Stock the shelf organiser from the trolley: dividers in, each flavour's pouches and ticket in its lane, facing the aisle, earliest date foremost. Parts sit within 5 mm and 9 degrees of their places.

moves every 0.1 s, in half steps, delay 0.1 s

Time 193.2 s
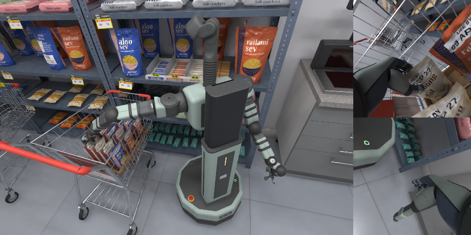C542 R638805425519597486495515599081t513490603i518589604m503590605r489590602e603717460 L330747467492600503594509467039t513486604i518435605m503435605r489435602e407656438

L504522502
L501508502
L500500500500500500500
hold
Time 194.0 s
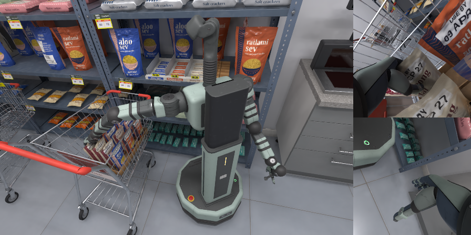C542 R638805425519597486495515599081t513490603i518589604m503590605r489590602e603717460 L330751467492600503594508467031t513483604i518439605m503439605r489439602e407658441

Lt500496500i500505500m500505500r500505500
Lt500496500i500506500m500505500r500505500
Lt500495500i500506500m500506500r500505500
Lt500495500i500506500m500506500r500505500
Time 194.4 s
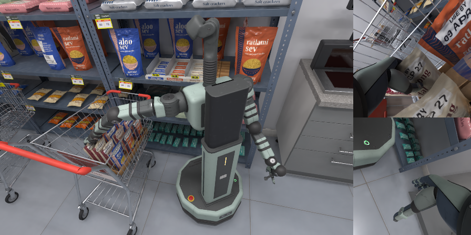C542 R638805425519597486495515599081t513490603i518589604m503590605r489590602e603717460 L330751467492600503594508467024t513480605i518444606m503444606r489444602e407658441

Lt500494500i500507500m500506500r500505500
Lt500494499i500507499m500506499r500505500
Lt500493499i500506499m500506499r500505500
Lt500492499r500505500
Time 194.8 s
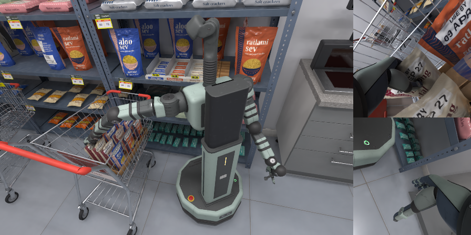C542 R638805425519597486495515599081t513490603i518589604m503590605r489590602e603717460 L330751467492600503594508467015t513477605i518450606m503450606r489450602e407658441

hold
Lt500493500
Lt500495499
Lt500494498i500503499r500505500
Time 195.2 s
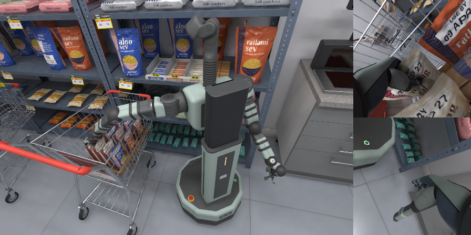C542 R638805425519597486495515599081t513490603i518589604m503590605r489590602e603717460 L330751467492600503594508467010t513474606i518451606m503452605r489453603e407658441

Lt500494498i500504499m500503499r500507500
hold
hold
hold
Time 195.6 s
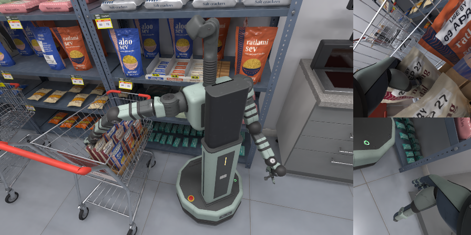C542 R638805425519597486495515599081t513490603i518589604m503590605r489590602e603717460 L330751467492600503594508467008t513473605i518452605m503454605r489458603e407658441

L500492500
L500484500
L500468500
L500452497
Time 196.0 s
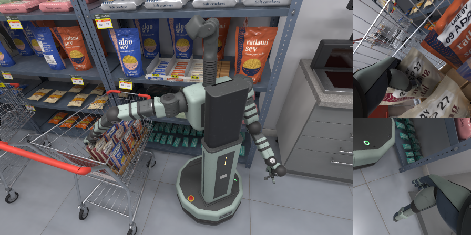C542 R638805425519597486495515599081t513490603i518589604m503590605r489590602e603717460 L330748467492600503594508467007t513473605i518452605m503454605r489458603e407656438

L499432496
L498416494
L500408497498500501500
L503404500500500503500
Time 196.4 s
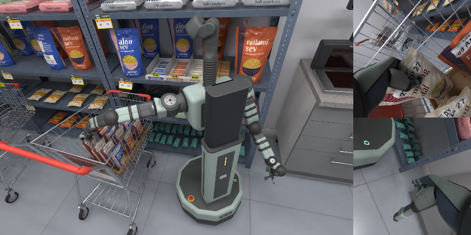C542 R638805425519597486495515599081t513490603i518589604m503590605r489590602e603717460 L330733466492600503594508467007t513473605i518453605m503455605r489458603e409653424

L504402502501500504500
L504400499504500507500e517522458
L504396499505502512500
L505394496504500515500
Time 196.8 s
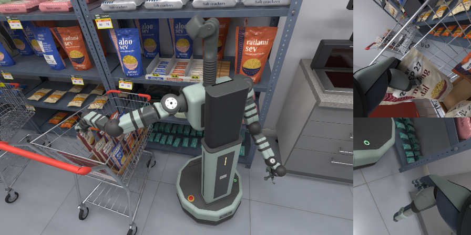C542 R638805425519597486495515599081t513490603i518589604m503590605r489590602e603717460 L330713467487599505593514467007t513473605i518453605m503455605r489458603e413659414

L503400497504500515500
L504414499504500515500
L504438502503500510500
L503460503502500506500
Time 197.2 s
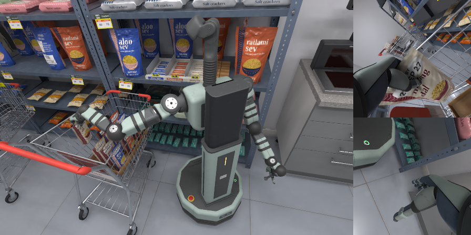C542 R638805425519597486495515599081t513490603i518589604m503590605r489590602e603717460 L330695466477597508591524468007t513473605i518453605m503455605r489458603e415660411

L501480502
L501492502
hold
hold
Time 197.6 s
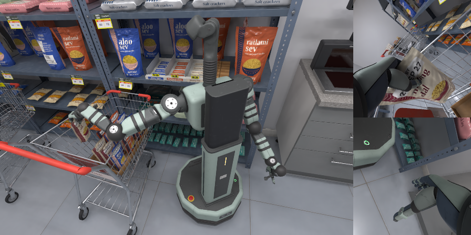C542 R638805425519597486495515599081t513490603i518589604m503590605r489590602e603717460 L330692466476597508591525468007t513473605i518453605m503455605r489458603e415660411

hold
hold
hold
L503498503
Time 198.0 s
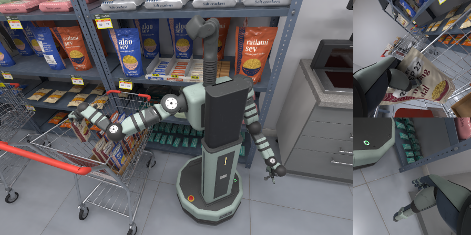C542 R638805425519597486495515599081t513490603i518589604m503590605r489590602e603717460 L330692467476597508591525468006t513473605i518453605m503455605r489458603e415660411

hold
hold
hold
hold
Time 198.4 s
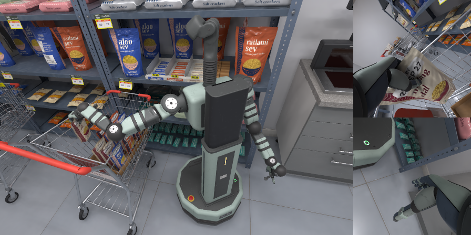C542 R638805425519597486495515599081t513490603i518589604m503590605r489590602e603717460 L330692467476597508591525468006t513473605i518453605m503455605r489458603e415660411

hold
L508494506500502500500
L516488513501506502500
L525482524501510502500
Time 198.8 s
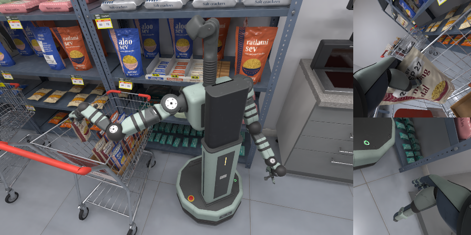C542 R638805425519597486495515599081t513490603i518589604m503590605r489590602e603717460 L332692468476597509590526466006t513473605i518453605m503455605r489458603e415660410

L535476533500512500500
L548468546500518500500
L559462555501522502500
L566456565501526502500
